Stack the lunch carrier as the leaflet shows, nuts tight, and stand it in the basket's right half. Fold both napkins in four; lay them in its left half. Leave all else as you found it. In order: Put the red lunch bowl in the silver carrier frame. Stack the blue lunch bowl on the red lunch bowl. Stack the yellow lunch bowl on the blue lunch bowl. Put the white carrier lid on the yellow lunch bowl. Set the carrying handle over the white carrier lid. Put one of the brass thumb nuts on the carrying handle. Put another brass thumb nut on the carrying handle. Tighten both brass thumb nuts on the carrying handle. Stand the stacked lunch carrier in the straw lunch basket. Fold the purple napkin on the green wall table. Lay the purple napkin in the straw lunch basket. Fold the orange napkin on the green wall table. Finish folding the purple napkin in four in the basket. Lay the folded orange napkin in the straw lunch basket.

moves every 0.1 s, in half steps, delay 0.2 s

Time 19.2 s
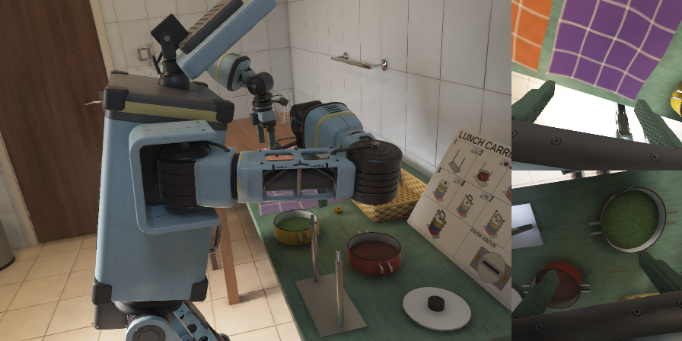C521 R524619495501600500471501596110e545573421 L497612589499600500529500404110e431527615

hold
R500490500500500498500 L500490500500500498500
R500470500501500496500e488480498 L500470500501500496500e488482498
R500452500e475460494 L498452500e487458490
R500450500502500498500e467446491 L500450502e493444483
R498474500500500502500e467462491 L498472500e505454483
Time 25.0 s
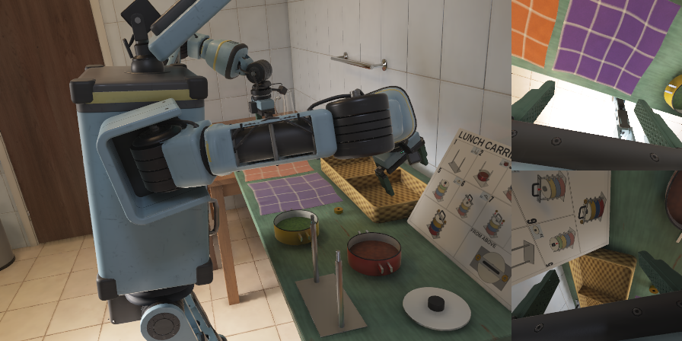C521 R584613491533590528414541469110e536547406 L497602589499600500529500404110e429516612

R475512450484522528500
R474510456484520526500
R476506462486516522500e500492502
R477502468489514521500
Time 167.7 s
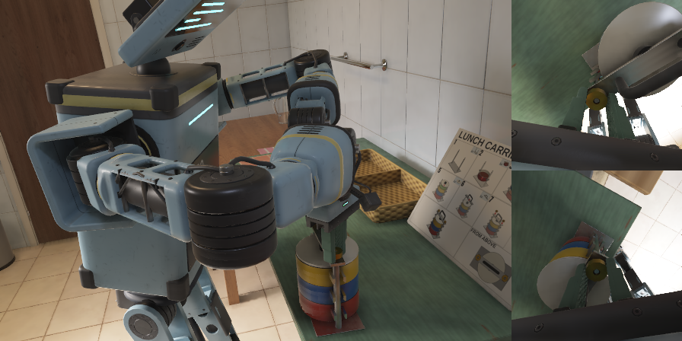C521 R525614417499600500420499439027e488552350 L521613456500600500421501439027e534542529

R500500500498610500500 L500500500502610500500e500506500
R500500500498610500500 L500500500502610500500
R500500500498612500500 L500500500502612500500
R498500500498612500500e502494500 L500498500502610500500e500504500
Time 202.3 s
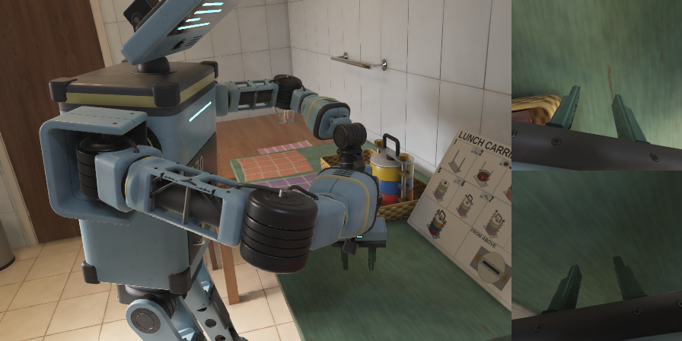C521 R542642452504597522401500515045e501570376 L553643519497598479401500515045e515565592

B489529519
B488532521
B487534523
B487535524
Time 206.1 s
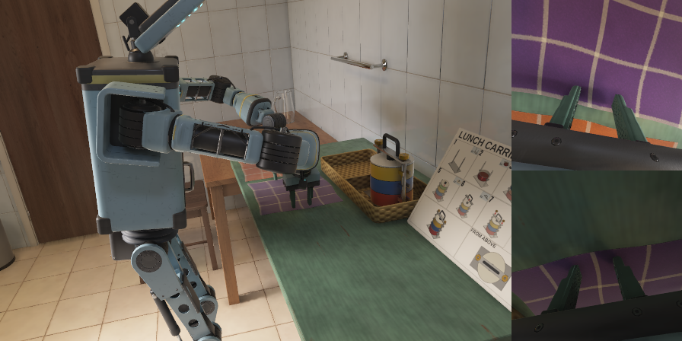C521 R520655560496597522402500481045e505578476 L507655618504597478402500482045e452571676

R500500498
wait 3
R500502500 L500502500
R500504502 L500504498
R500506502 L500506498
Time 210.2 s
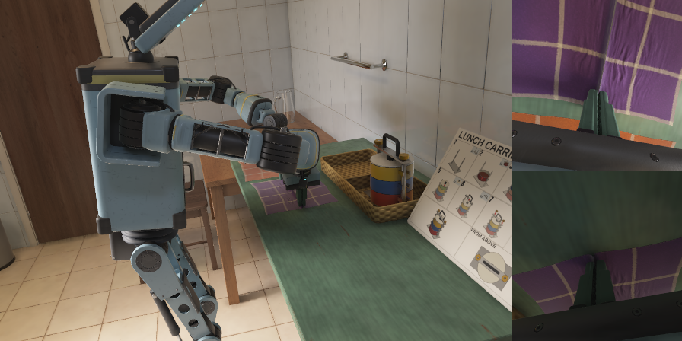C521 R520655559496598521402500481002e505577476 L507655618502598479402498482002e453571676

R493456493499498504500 L492458497498496500500
R490440488499498504500 L489442492
R484438483499498504500 L484440487500498502500
R479436479 L481438481
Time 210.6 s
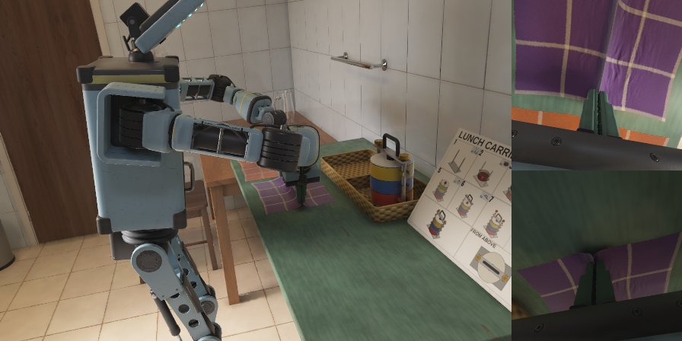C521 R519648558495598521402499480002e505574473 L506649617503597478402498480002e451568678

R476438474e500462464 L475440476500500500500e495468507
R470442471e496462461 L472442473500502500500
R466444469500502500500e492466460 L468444471
R463452464 L465450466500502500500
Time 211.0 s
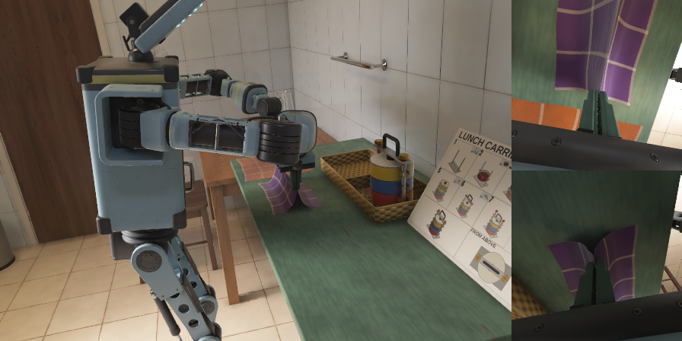C521 R514634554494597521402498480002e505566466 L502635613503597477402498480002e450562680

R460458459500502500500 L462456460
R456464457500502500500 L458464457502502500500
R454466455498502500500 L456466455502504500500
R453474452498502500500 L453474452500504500500
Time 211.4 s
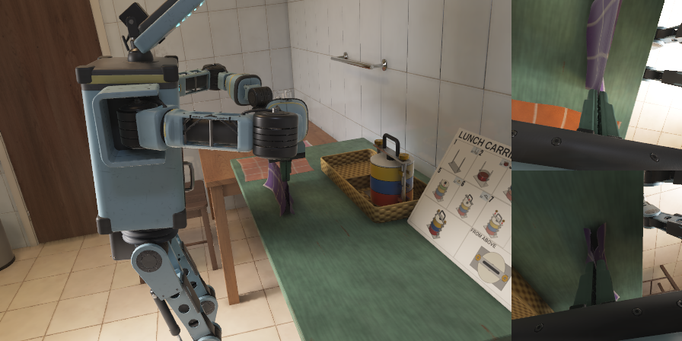C521 R506624546495597522402499481002e502561455 L495625605504597478402499481002e450558679

R452484454500502500500 L455486453
R466504460500502502500 L474508462500502502500
R485522467499502504500 L496528473499502506500
R515534484499502508500 L526538490499502508500
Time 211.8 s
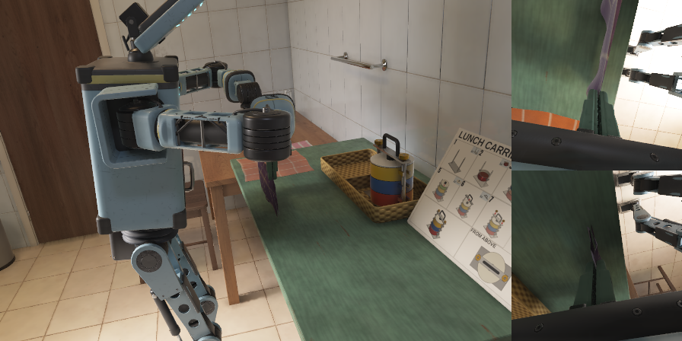C521 R496619536496597522401499483002e497559445 L485620595504597478401500483002e454557676

R542538500498500512500e506512511 L548538503498502510500
R557538509498500512500 L559536511498500512500
R561536509498500512500 L561536513498500512500e524512477
R559538509498500512500 L559536511498500510500
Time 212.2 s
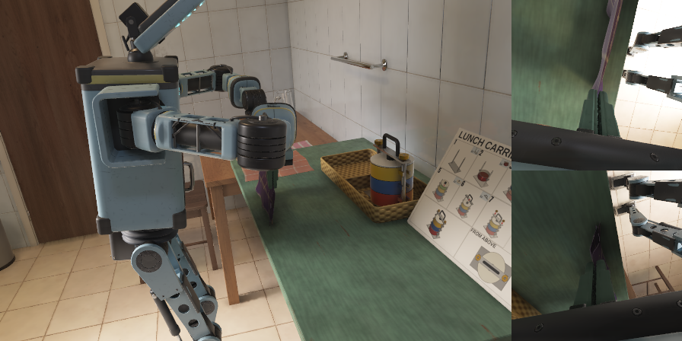C521 R501627533489597521402493484002e497562446 L492628593497597477402493484002e459562672

R557540509498500512500 L555540511500500512500
R553544508498500512500 L553544510500500512500
R553546508498500512500 L553546510498500512500
R551550508498500512500 L549550510498500512500
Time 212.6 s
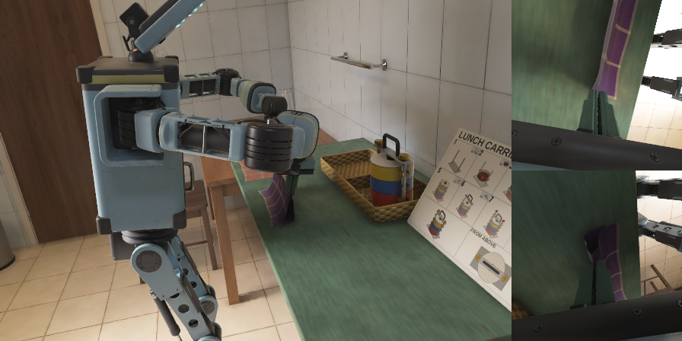C521 R513635535480596520403483484002e500568453 L504636595487596475403483484002e465566666

R547550507498500512500 L547550509498500512500
R547550507498500514500 L547550509498500512500
R549548508498500514500 L547546511498500512500
R543540507498500512500e509520558 L543538511500500510500
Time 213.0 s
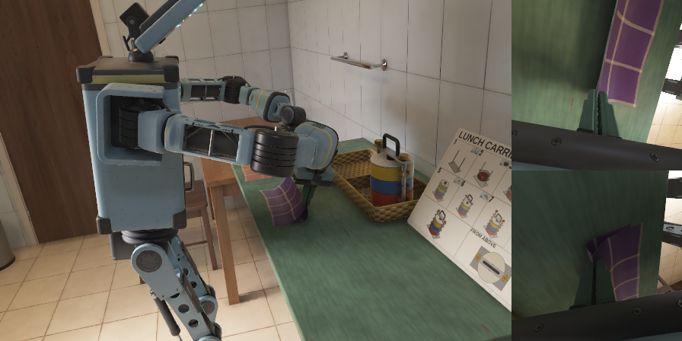C521 R524646537471594518405474485002e503575464 L514647597478594473405474485002e470573656

R534530505499500508500 L535528507501500508500
R520516503 L519516505
L506506503500500502500
hold
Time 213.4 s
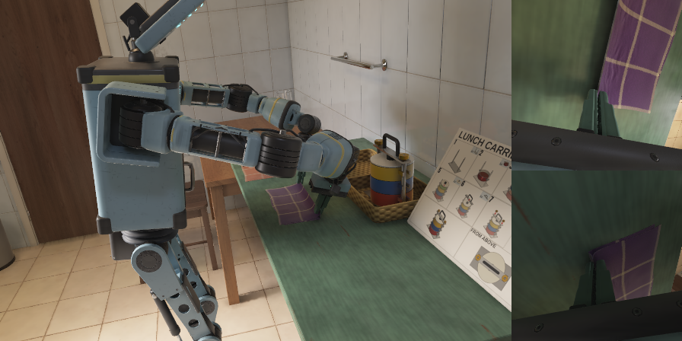C521 R532654538463591517407466485002e504578474 L522654598471592472407466485002e474578647

hold
R500500500500500500528 L500502502500500500528
hold
R500500500
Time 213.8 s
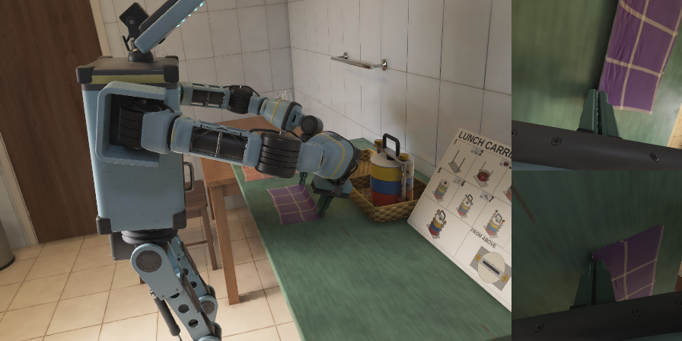C521 R532654538464592517407466485003e504578474 L522655598471592472407466485003e474578647

hold
R502496500 L502496500
R508478501 L508478501
R516458504500498500515 L514458500500498500515e508472501
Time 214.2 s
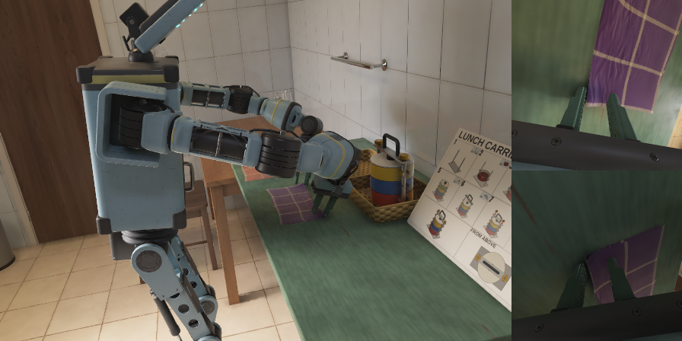C521 R532654538464592517407466485030e504578473 L522655598471592472407466485030e474578647

R519448505498486498500 L514446500503488496500e502464514
R519450507499474494500 L507448497503474494500e491466533
R507470517500460490500 L479470493503460492500
R494492527502450488500 L448496486505452491500
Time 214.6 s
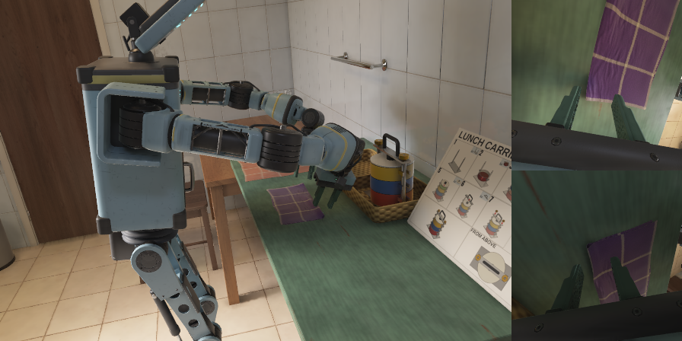C521 R536645539464592514408467479045e506573476 L525645598474592472408468479045e474571650

R489502535502446488500 L434504482505446491500
R490502537502444486500e503488543 L432502479505442491500
R488506537502442486500 L435504474503442490500
R488506537502444486500 L444504467503446490500e480502523
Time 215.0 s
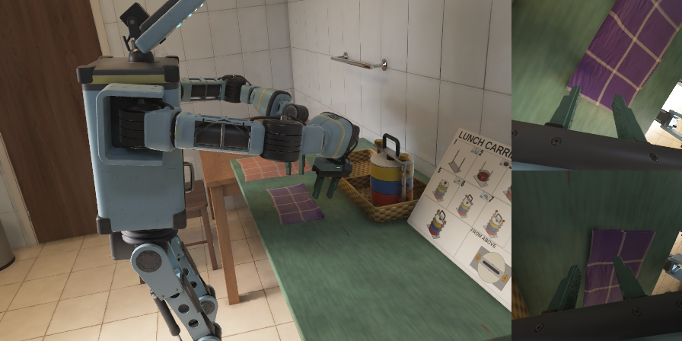C521 R535643545469595502420475445045e507571485 L515643595492595470420476444045e465568664

R488508539506444489500 L452506458507444493500e491532503
R490504541510442489500 L463506450511440494500e507550479
R491502543512440490500 L475504441513438496500
R487506543512438490500 L482504432512440498500
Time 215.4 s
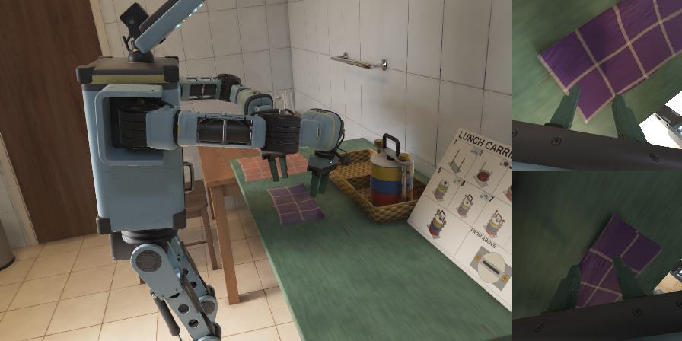C521 R532644554479598494449484415045e507570492 L503644587511597477450485415045e463573665

R487504543512440490500 L489504427513440496500
R489504543511444492500e499496522 L493504428511442496500
R490504537509450493500e497496520 L493502438509450497500
R494502527507464495500e498498512 L497500457509464497500
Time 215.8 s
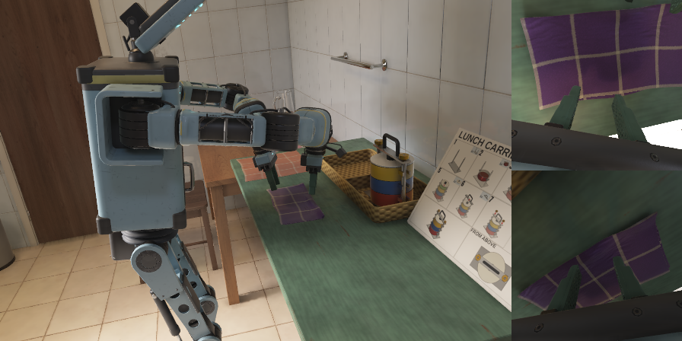C521 R530645563489599496492495400045e507571497 L500645572521598494492495400045e474580647

R495502517507480497500 L498500473504478499500
R497502508502492498500 L498504488502490500500
hold
R500500500500500500500 L500500502
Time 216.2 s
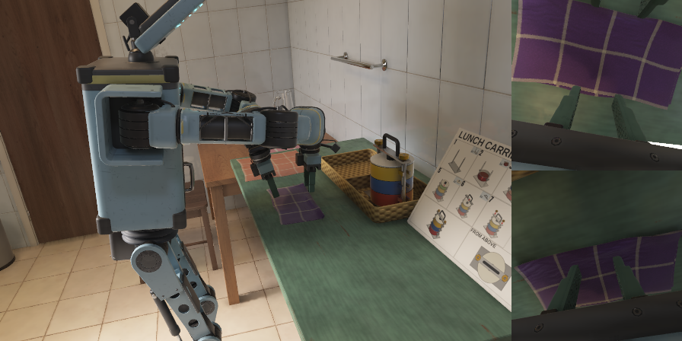C521 R528645568493600498516500401045e506571499 L499645564522597504516500401045e477582637

hold
hold
R500520500500504500500 L505522505498504500500
R500542500502508500500 L509542507496508499500
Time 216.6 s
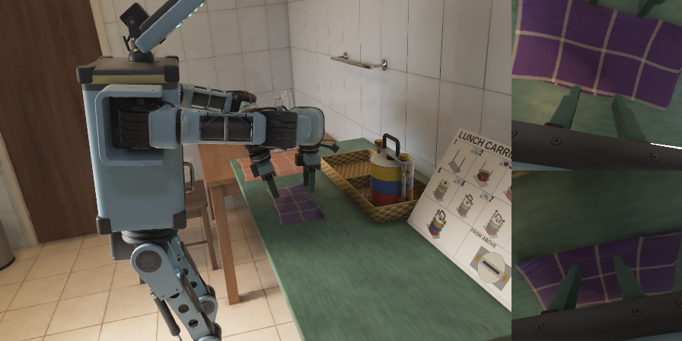C521 R528645568493600498516499401045e506571499 L499645564522597504516501401045e477582637

R500548500 L507548505496508499500
R502536498 L504538501
R500520498 L502522500
hold
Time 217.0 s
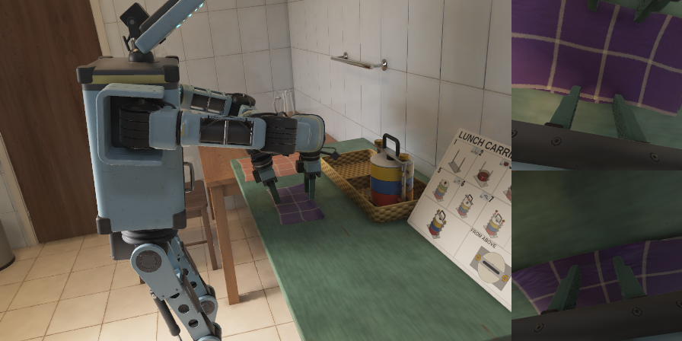C521 R528653568493600499513500401045e505576500 L500654565523597501512499401045e475587639

R500500500
hold
hold
R500502500 L500502500
R500506500 L500504500
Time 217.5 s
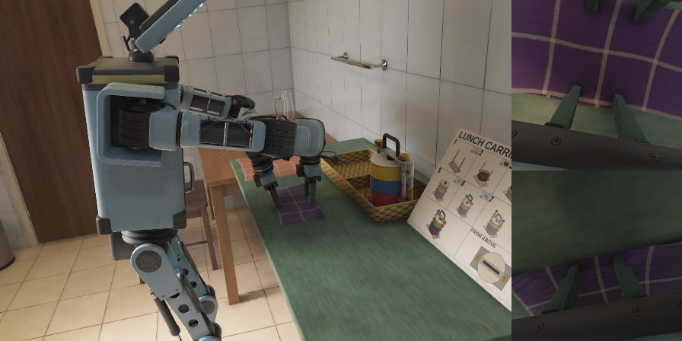C521 R528655568493600499513500401045e505576500 L500655565523597501512498401045e475587638

R500506500 L500506500
R500506500 L502506500
R500506500
R500506500
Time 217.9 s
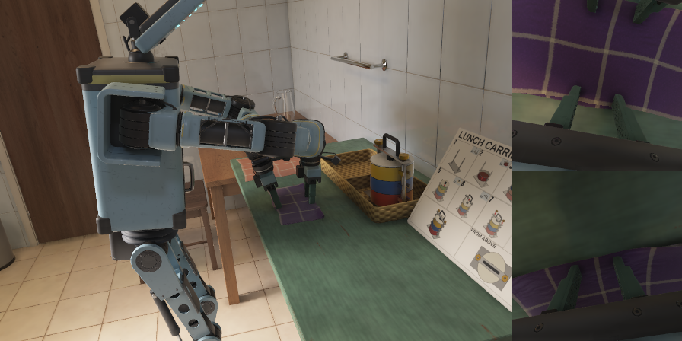C521 R528656568493600500513500401045e505577500 L500656565523597501512499401045e475587638

R500506500
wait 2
R500506500500502500490 L500506500500500502490
R500506500498502498490 L500506500500500502490
R500506500498500500490 L502506500500500500490
R500506498500500502490 L502506500500500500490
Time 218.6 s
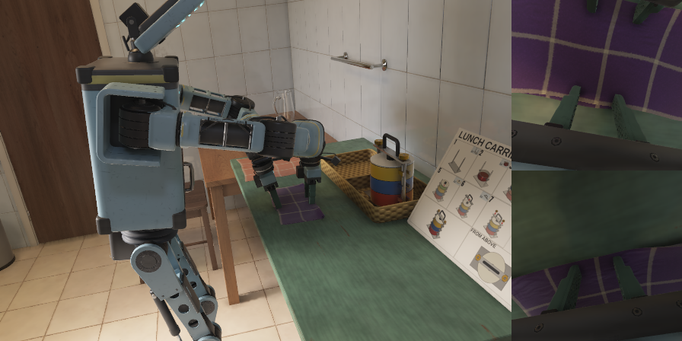C521 R528656568494600499512500401036e505577500 L500656565522598502512499401038e475587638

R500506498500500500490 L502506500500500500490
R500506498500500500490 L500506500500500502490
R500506498500500500490 L500506500500500500490
R500506498500500502492 L500506502500500500491
